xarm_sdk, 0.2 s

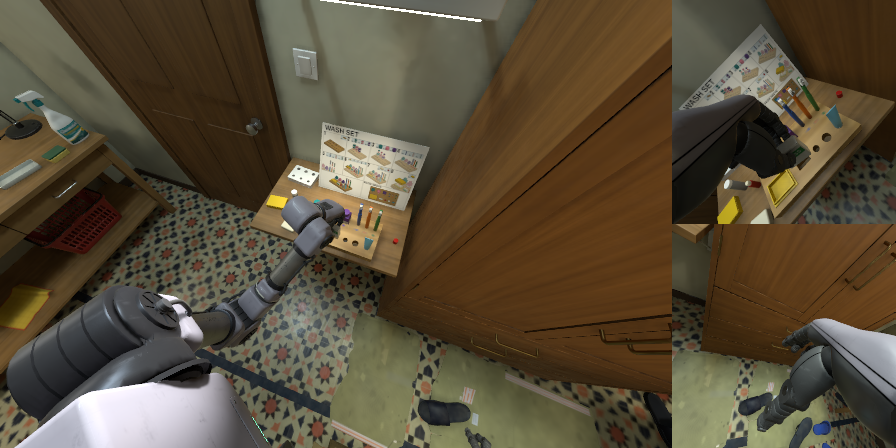R 270 -330 83, 0 0 -100, 100 0 0, 96, tips 15 -12 123, 26 105 124, 5 106 125, -16 106 122, -40 102 103. L 460 312 206, 1 -1 -100, -99 -13 -1, 13, tips 15 -33 124, 22 -62 125, 5 -61 125, -12 -43 56, -28 -40 50. Base. Head 45 60. Camera 207 47 856, 35 36 -87, 71 -70 0
right.set_servo_cartesian([269.8, -329.9, 83.4, 180.0, -0.1, 90.0])
right.set_gripper_position(850)
right.move_thumb(15.0, -12.1, 123.1)
right.move_index(25.9, 105.5, 124.4)
right.move_middle(5.0, 106.4, 125.3)
right.move_ring(-16.1, 106.2, 121.7)
right.move_little(-39.7, 102.0, 103.2)
left.set_servo_cartesian([459.5, 311.9, 205.8, -179.2, -0.5, -82.4])
left.set_gripper_position(118)
left.move_thumb(15.0, -33.1, 124.0)
left.move_index(21.8, -62.2, 124.8)
left.move_middle(5.0, -60.7, 125.4)
left.move_ring(-11.8, -43.1, 55.6)
left.move_little(-27.7, -40.0, 50.5)
base.move(0.0, 0.0, 0.0)
head.move(45.3, 59.9)

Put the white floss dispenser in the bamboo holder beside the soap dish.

right.move_thumb(15.0, -12.0, 123.1)
right.move_index(25.9, 105.4, 124.4)
right.move_ring(-16.1, 106.2, 121.8)
left.set_servo_cartesian([464.5, 316.8, 195.8, -179.2, -0.5, -80.9])
left.set_gripper_position(0)
left.move_thumb(16.0, -45.7, 119.8)
left.move_index(21.8, -56.8, 123.1)
left.move_middle(5.0, -54.5, 123.1)
left.move_ring(-11.7, -43.2, 55.6)
left.move_little(-27.4, -39.7, 50.9)
base.move(0.1, 0.0, 0.0)
